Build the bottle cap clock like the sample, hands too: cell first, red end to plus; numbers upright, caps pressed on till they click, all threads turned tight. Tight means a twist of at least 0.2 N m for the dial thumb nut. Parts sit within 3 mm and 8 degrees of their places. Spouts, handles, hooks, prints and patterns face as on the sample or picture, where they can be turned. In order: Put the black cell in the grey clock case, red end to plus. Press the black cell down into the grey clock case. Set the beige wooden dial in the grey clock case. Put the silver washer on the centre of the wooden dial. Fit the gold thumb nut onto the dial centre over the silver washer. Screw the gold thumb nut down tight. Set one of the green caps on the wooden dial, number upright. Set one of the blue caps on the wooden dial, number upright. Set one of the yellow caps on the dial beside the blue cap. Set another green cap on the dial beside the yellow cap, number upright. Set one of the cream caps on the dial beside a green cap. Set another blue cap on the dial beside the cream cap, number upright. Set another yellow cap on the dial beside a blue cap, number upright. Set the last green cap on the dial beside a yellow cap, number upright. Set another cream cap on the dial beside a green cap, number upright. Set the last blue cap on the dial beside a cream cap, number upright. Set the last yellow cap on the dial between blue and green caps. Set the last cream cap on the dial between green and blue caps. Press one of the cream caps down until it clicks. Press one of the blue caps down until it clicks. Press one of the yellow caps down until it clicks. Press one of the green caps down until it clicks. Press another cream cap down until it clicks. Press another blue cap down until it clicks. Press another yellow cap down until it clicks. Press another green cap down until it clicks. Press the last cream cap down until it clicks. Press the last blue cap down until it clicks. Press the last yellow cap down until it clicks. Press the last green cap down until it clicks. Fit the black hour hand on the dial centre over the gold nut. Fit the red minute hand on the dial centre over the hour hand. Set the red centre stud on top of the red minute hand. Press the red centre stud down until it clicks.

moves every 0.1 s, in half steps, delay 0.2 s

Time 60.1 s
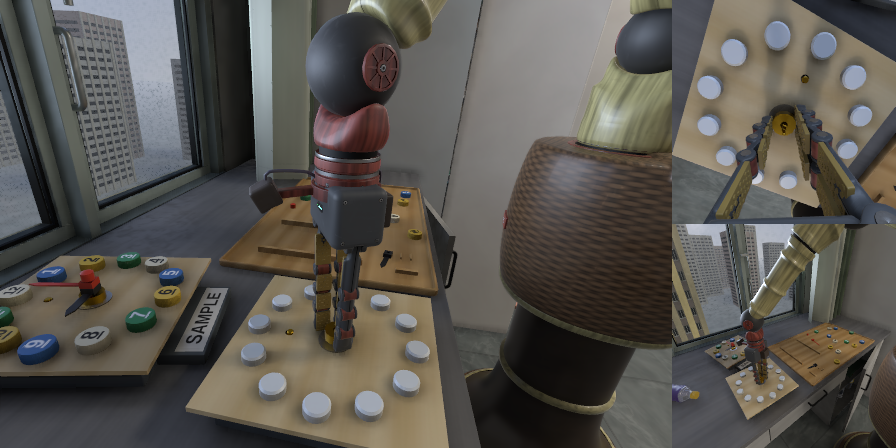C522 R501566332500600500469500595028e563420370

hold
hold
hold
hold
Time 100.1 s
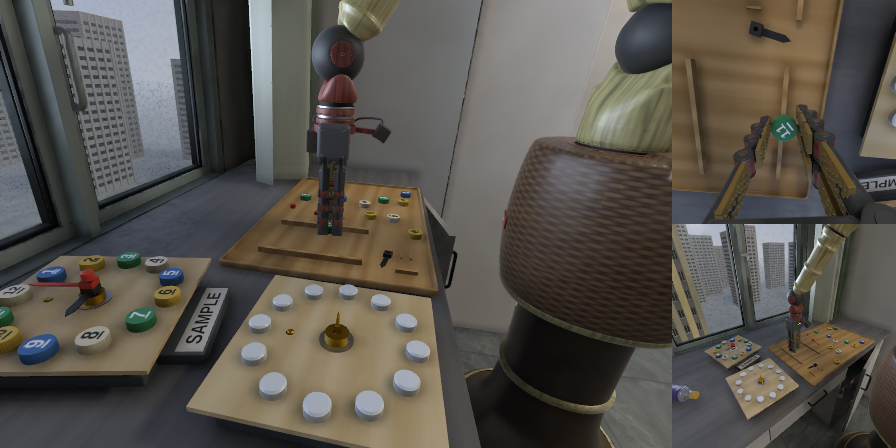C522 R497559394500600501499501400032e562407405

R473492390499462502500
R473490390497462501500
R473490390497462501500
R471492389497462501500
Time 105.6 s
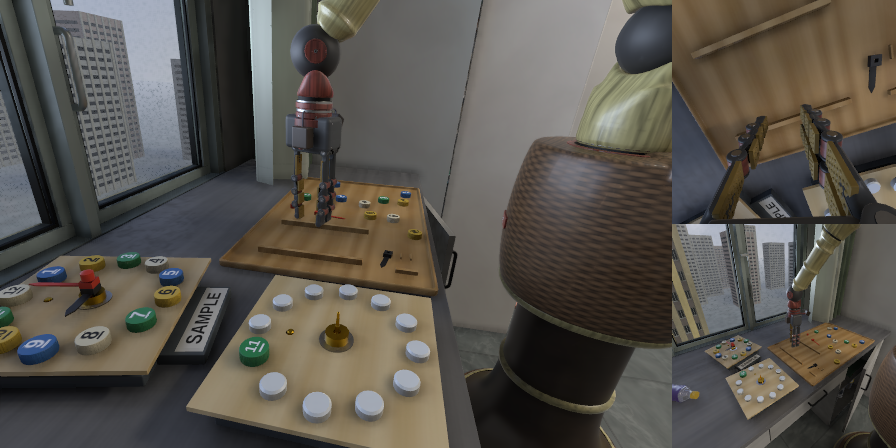C522 R489559409500600499589500455042e559410413

R515500618503488499500
R515500618501488498500
R515500618500486500500
R514500620502486501500
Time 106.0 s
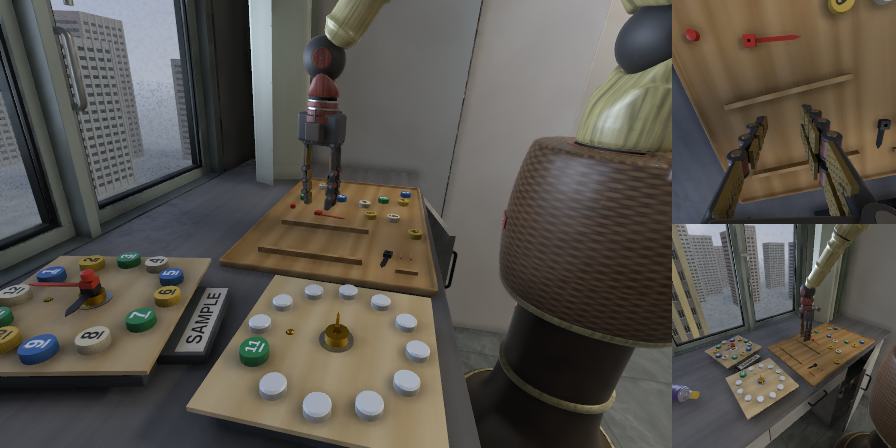C522 R491559433500600500593500464042e560409427

R515500618502488501500
R515500618502488501500
R515502618502488501500
R514500620502486501500
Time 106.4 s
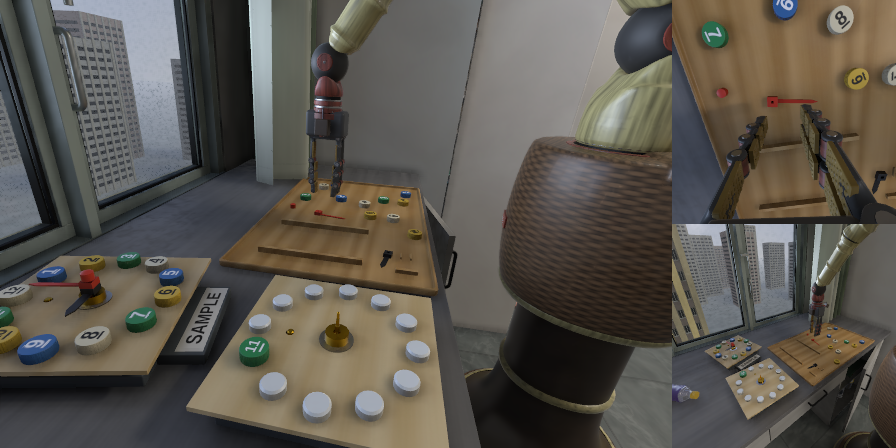C522 R494560458500600499596500473042e561411440

R515500618502486501500
R515500618502488501500
R515502618502488501500
R515502618503486499500
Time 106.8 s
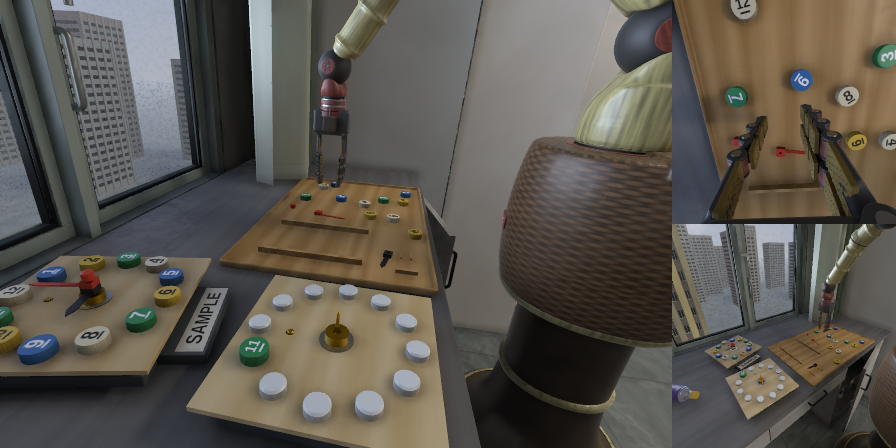C522 R497561482500600499598500483042e563414453

R513502617502486501500
R514504614502488501500
R513512602502490501500
R510518582502490501500
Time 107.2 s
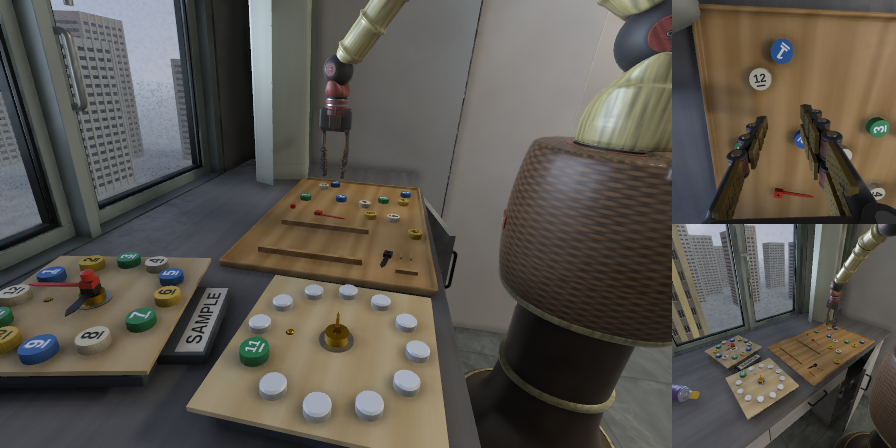C522 R499562507500600499600500492042e564419466

R507524552
R505520526
R502512505
hold
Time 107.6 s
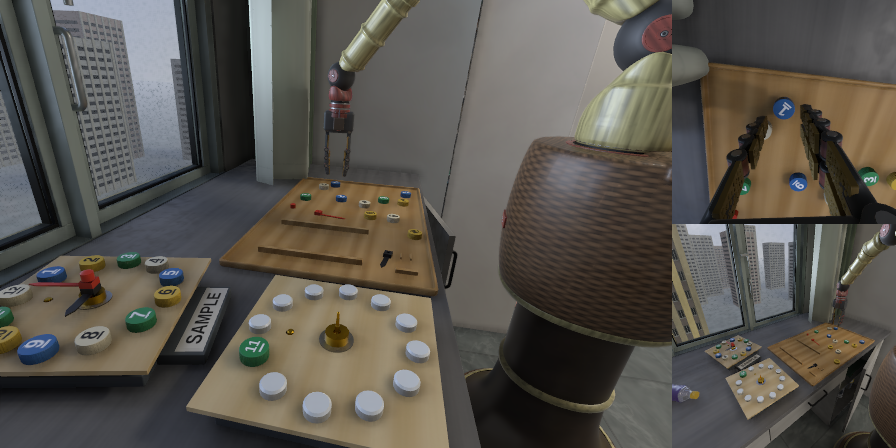C522 R501566525500600499600500498042e565427476

hold
hold
hold
hold
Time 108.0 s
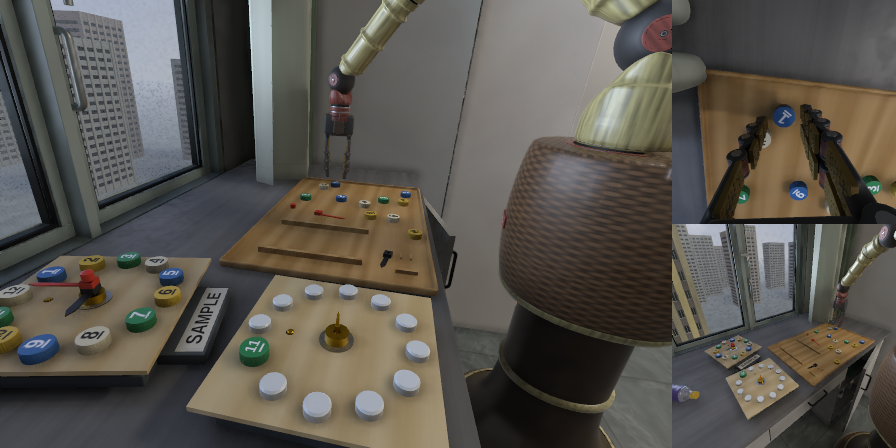C522 R502568526500600500600500498042e565428477

R500498496
hold
hold
R501496496
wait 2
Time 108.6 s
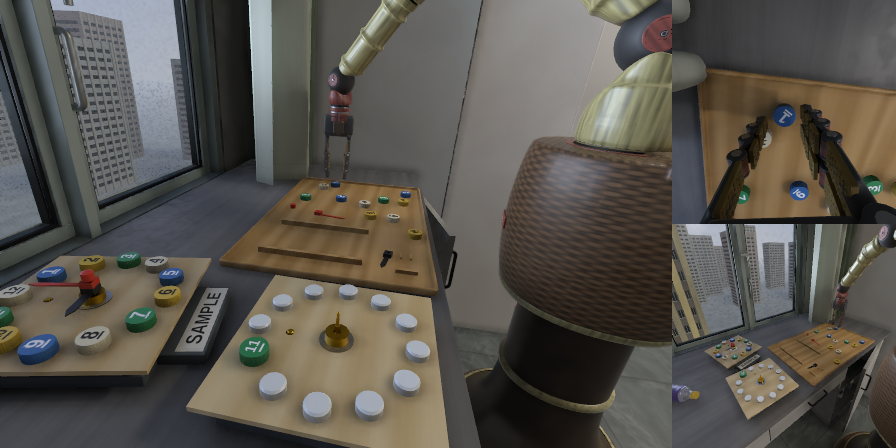C522 R501568525500600500600500498042e565429477

R501512498
R501526498
R503536497
R503530499
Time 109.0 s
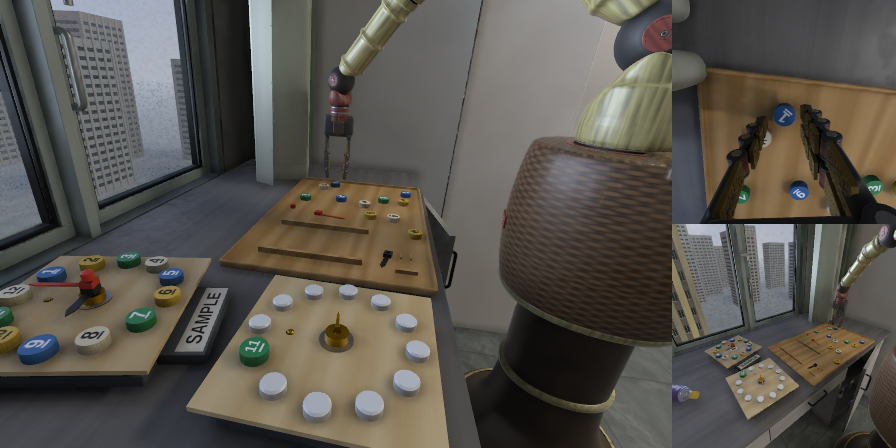C522 R501569525499600500600501498042e564429477

R503516499
hold
hold
R501496496500500500487
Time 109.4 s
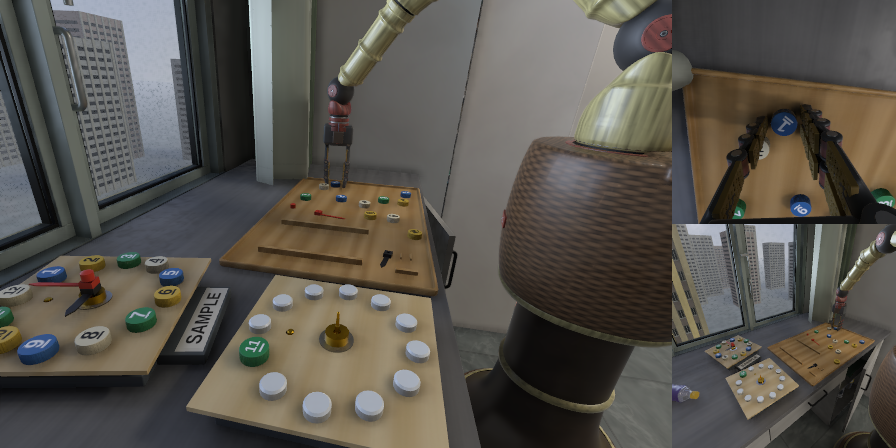C522 R502576525500600500600500498042e563434478

hold
R501496498
hold
hold
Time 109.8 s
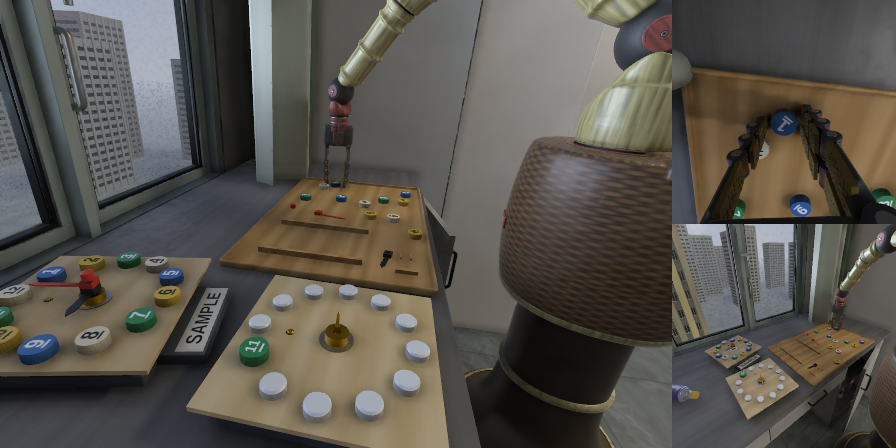C522 R502576525500600500600500498042e563434478

hold
hold
hold
hold
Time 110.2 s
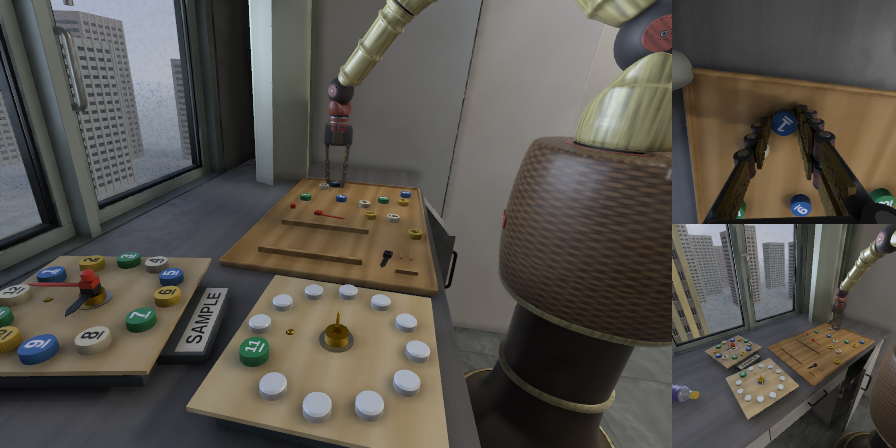C522 R501576525500600500600500498032e563434478

hold
R501482496
R501466492
R498448467500502500500
R497446438500506500500
R492454408501512498500
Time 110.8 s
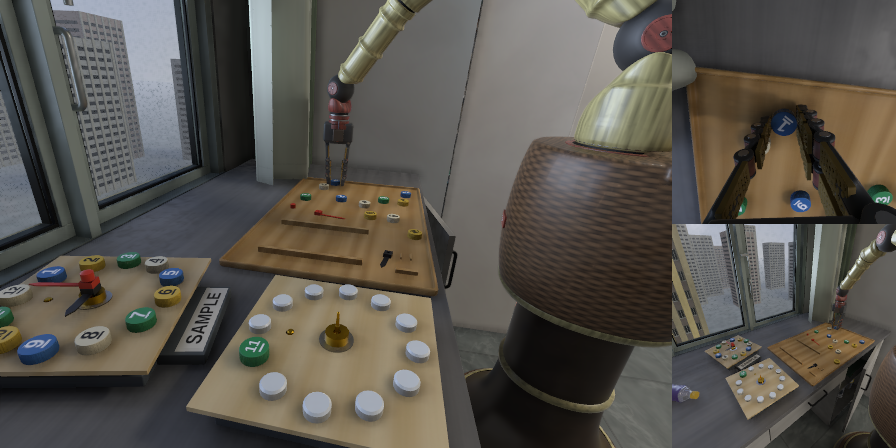C522 R501573525499600500600501498032e564431477

R490472390501518498500
R489484379500520500500
R487488378500520500500
R489490379498518499500
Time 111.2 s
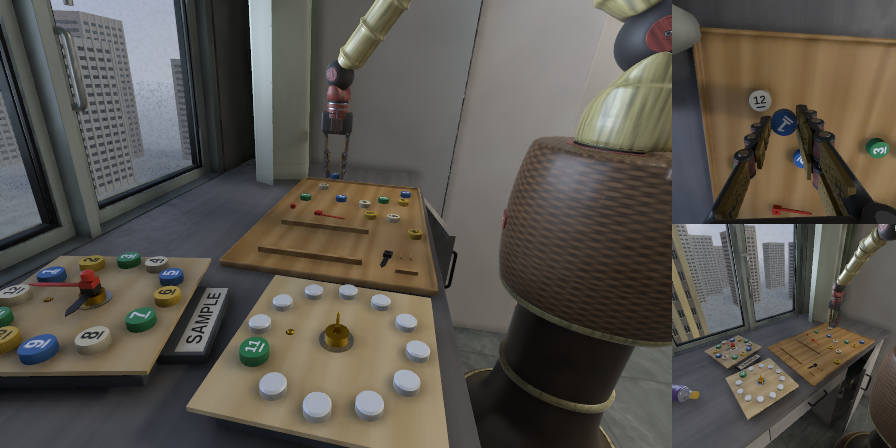C522 R500565508500600500600500490032e564421467

R490492381498518499500
R489492383498520499500
R490492381498520499500
R490490381497520501500
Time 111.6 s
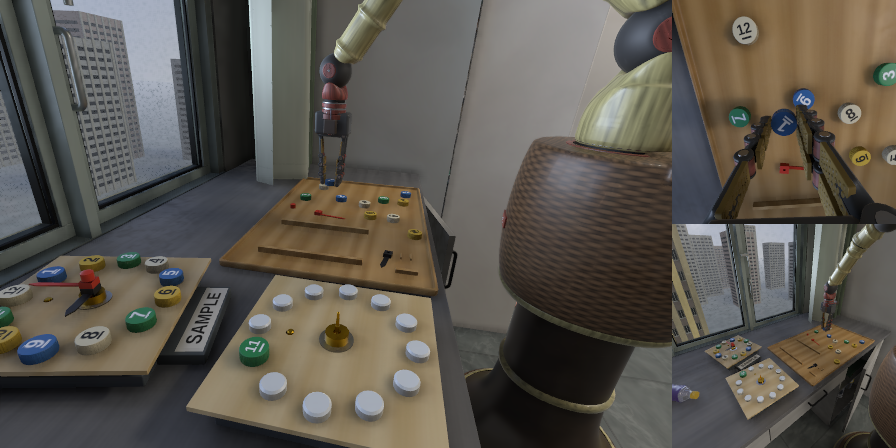C522 R497563483500600501597500477032e562415454

R490490381499520502500
R491490382498518499500
R489490383498518499500
R489492383497520501500
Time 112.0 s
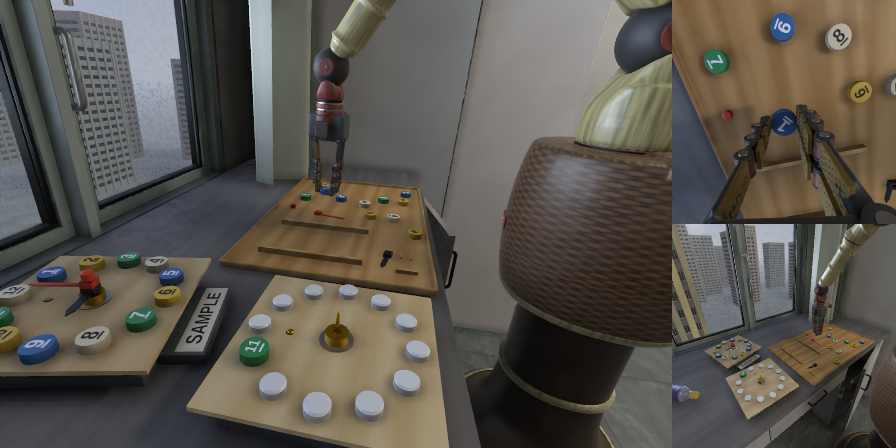C522 R494562459500600501593501463032e560412440

R491492384497520501500
R491490384498518499500
R489488383498518499500
R488490381497520501500
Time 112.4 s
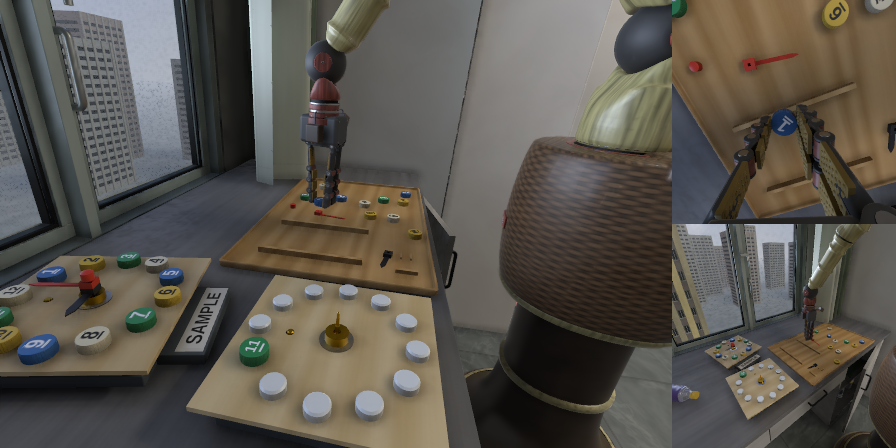C522 R492561434500600501587500450032e559410427

R489490383499520502500
R489490383499520502500
R489490383498518499500
R490490381498518499500
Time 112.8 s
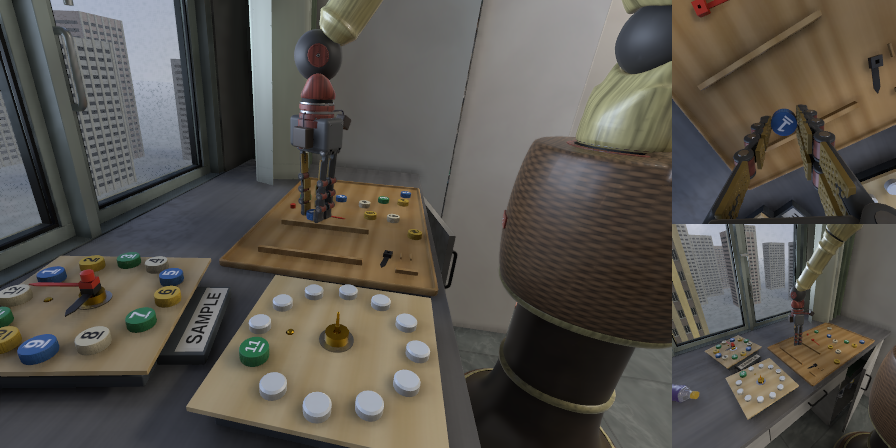C522 R489559410500600501579501439032e559410413

R489490383497520501500
R489490383497520501500
R491492384498520499500
R489492383497518501500
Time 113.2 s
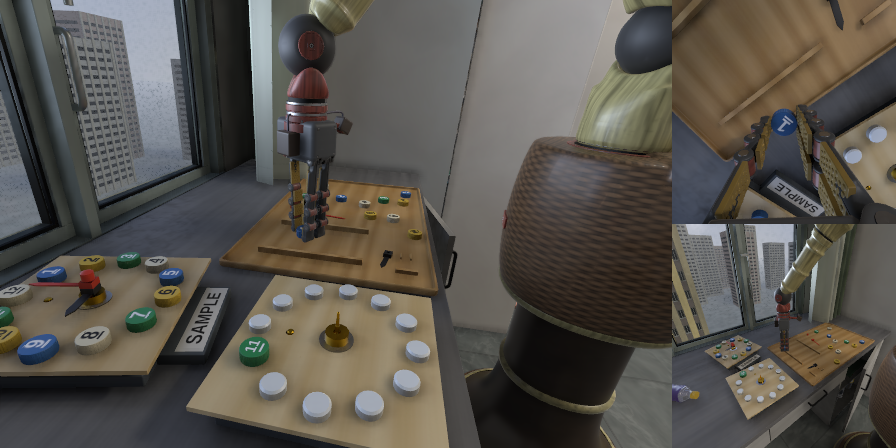C522 R486558385500600501570501429032e558412400

R488494385497518501500
R492502397497516501500
R493510415500514500500
R498518447
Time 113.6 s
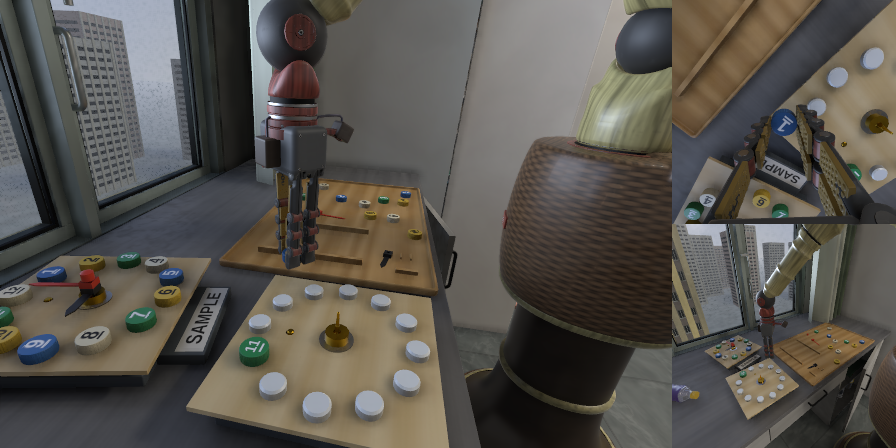C522 R484557361500600501560500420032e557416387

R500518474497504501500
R500510494
hold
R502496501
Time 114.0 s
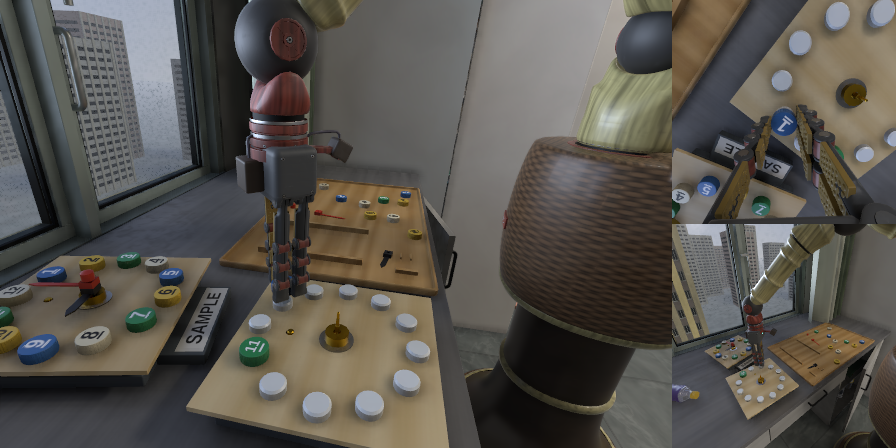C522 R482561348500600501554501416032e556422380

hold
hold
hold
R503496503
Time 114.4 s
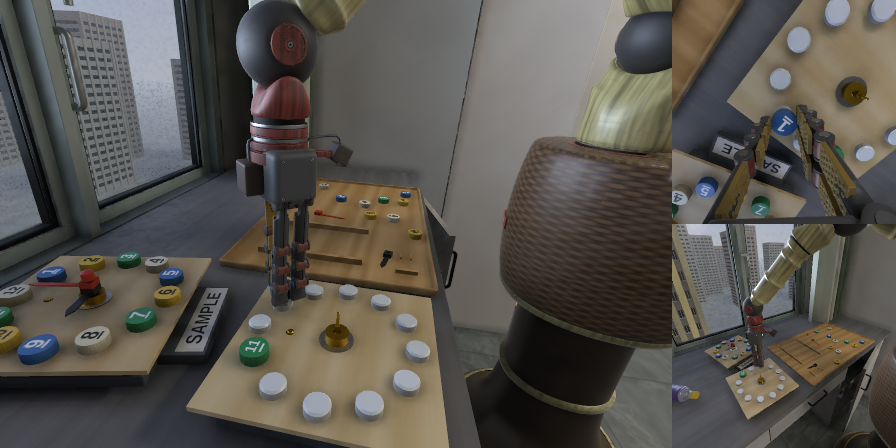C522 R482562348500600500554500416032e555422380

R505494504
hold
hold
hold
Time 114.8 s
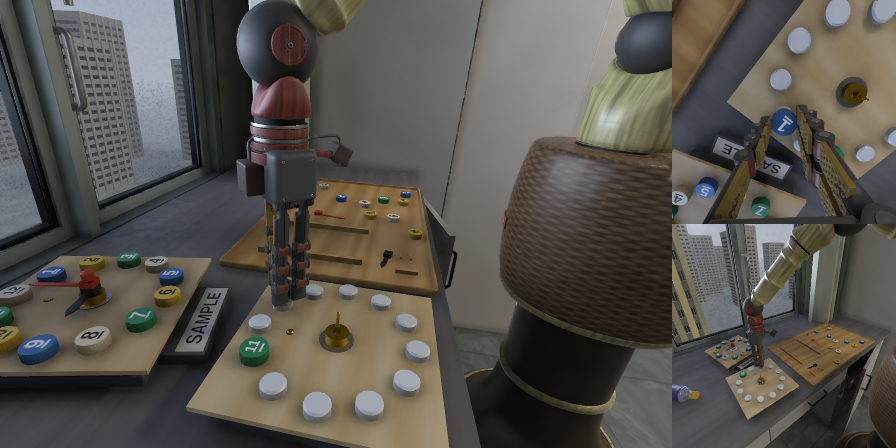C522 R482562348500600500554500416032e555422380

R502508501500502500500
R502516501
R503520503
R502514501500500500509
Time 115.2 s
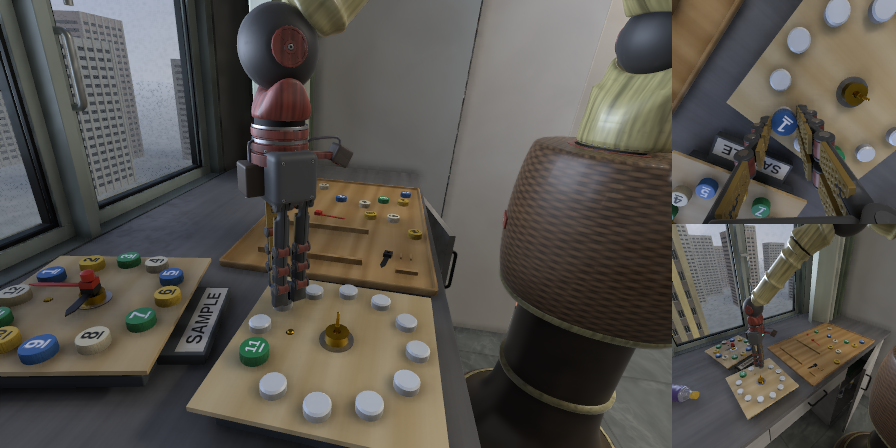C522 R482563348500600500553500415032e555422380

R504508501
hold
hold
hold
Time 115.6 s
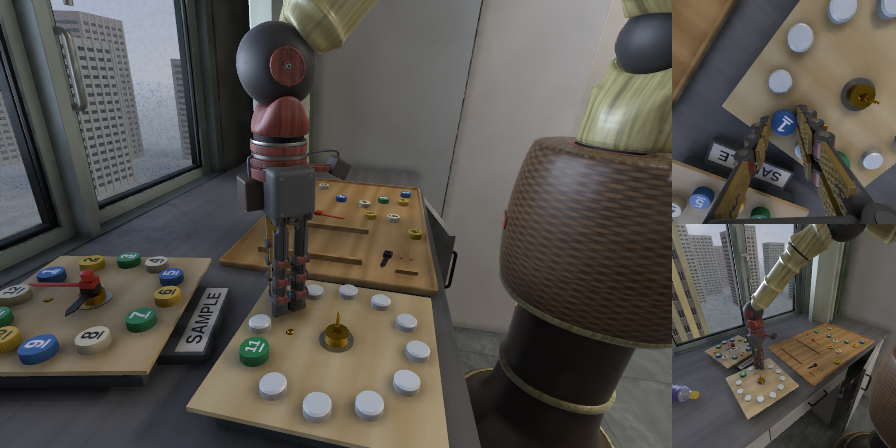C522 R482566348500600500553500415033e554425380

hold
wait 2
R504482501
R504468506
R512454524499496502500
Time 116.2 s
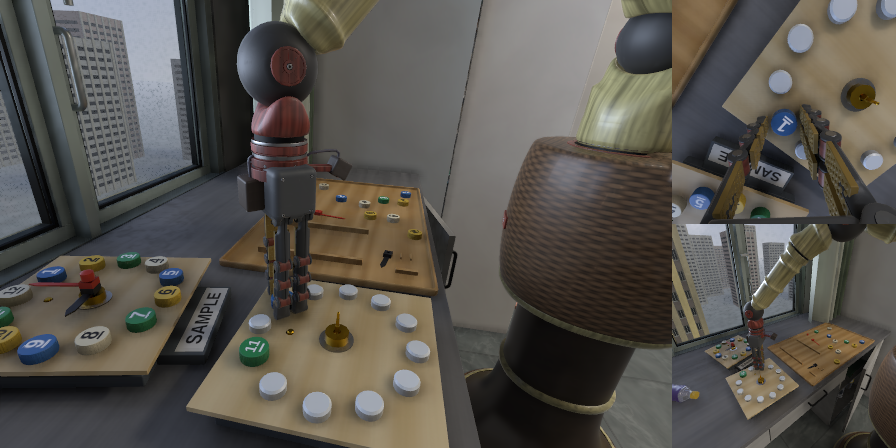C522 R482566348500600500553500415041e554425380

R526452547500490500500
R537462573500480500500
R547478592500472500500
R552492601500468500500
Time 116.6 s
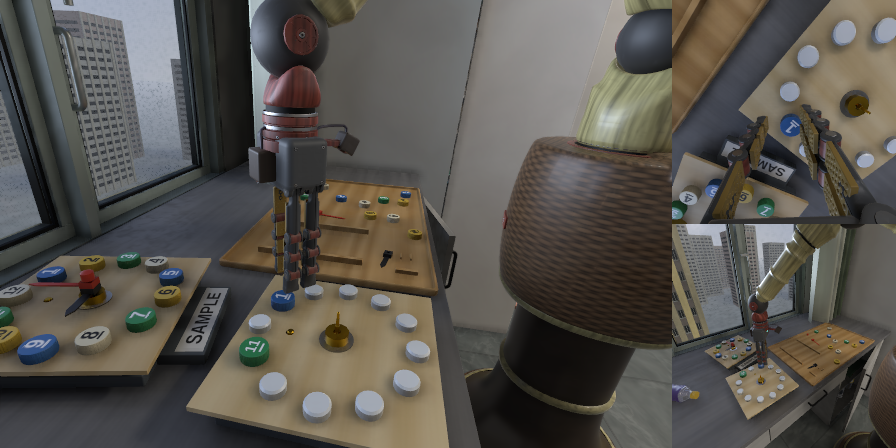C522 R486558354500600500557500418041e557418383

R554498602501468498500
R554502602503468499500
R552502601503466499500
R554502602502466501500
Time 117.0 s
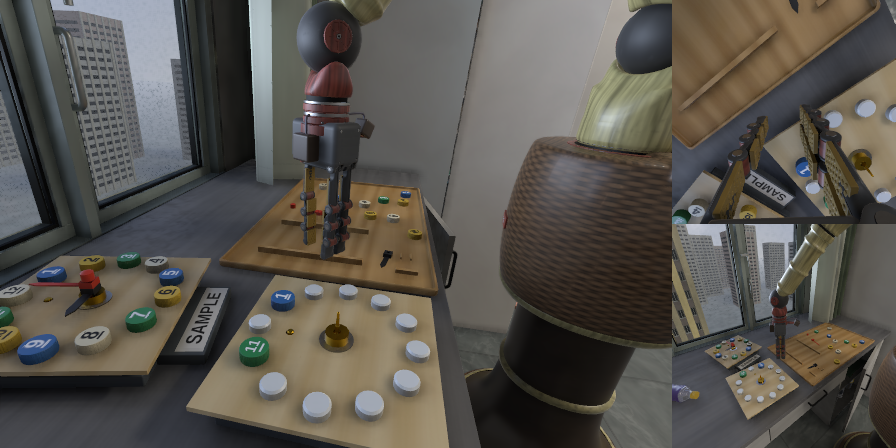C522 R496557375500600499574500433041e563409394

R553502603500466500500
R553502603500468500500
R551502603503468499500
R552502601503466499500
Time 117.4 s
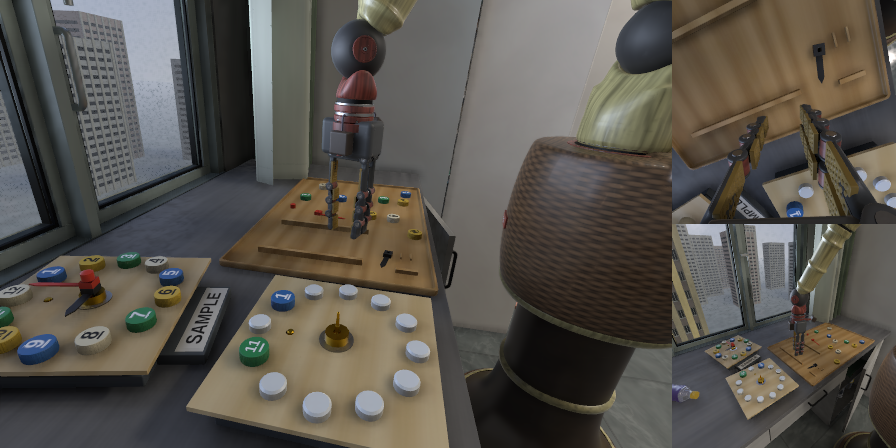C522 R506558396499600499588500453041e567403405

R552502601503466499500
R554502602500466500500
R554500602502466501500
R553500603502468501500
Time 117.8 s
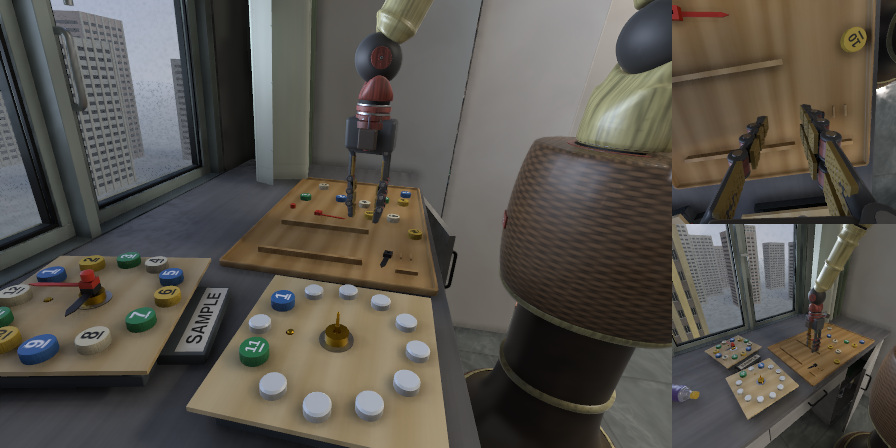C522 R517559416500600500597500475041e571400416

R552502601503468499500
R549502602503466499500
R551504603503466499500
R551502603502466501500
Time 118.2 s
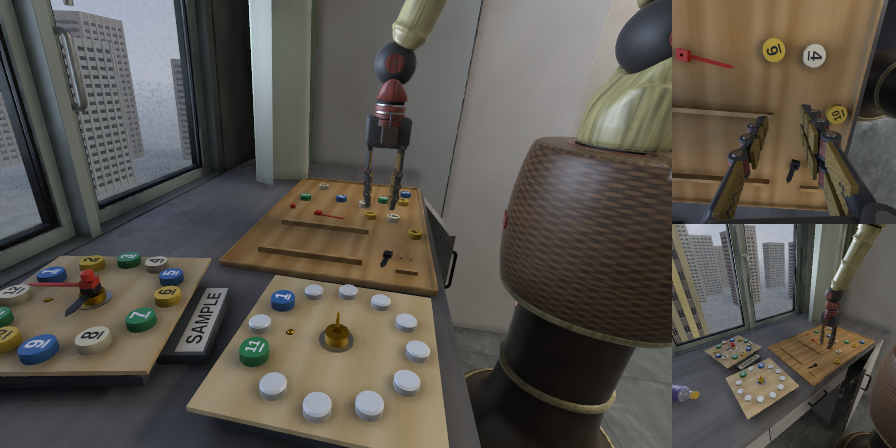C522 R527560437499600499600501498041e576398428

R551502603502466501500
R551502603503468499500
R552502601501468498500
R552504601501466498500
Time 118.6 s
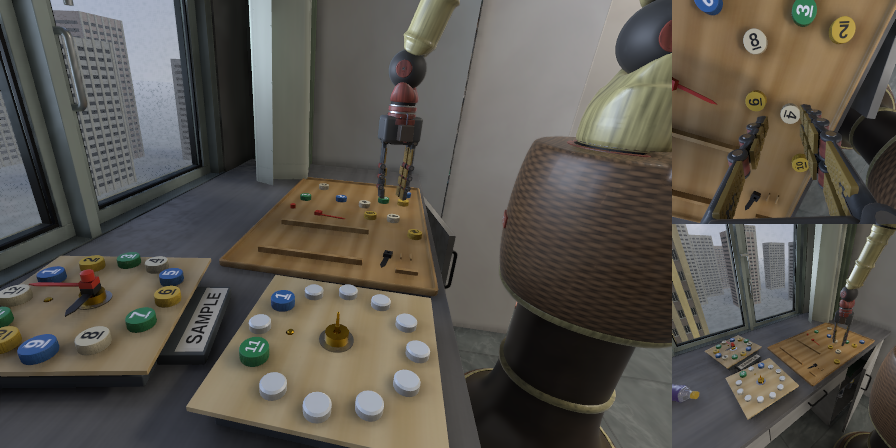C522 R537561458499600499597501522041e581397440

R550508600502466501500
R542514588503472499500
R534520570503478499500
R521522545503486499500
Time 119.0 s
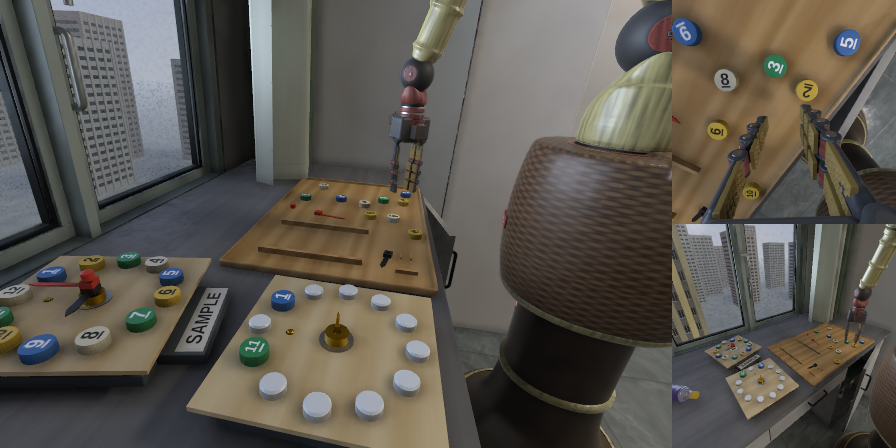C522 R548563479499600499590501544041e586398453

R511520522
R503512508
R502504501
hold
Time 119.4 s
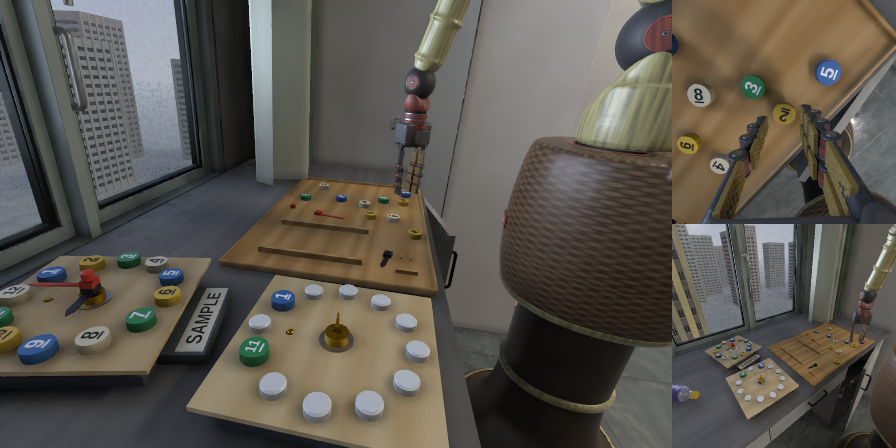C522 R552568487500600499586500552041e586402460

hold
hold
hold
R501498498
hold
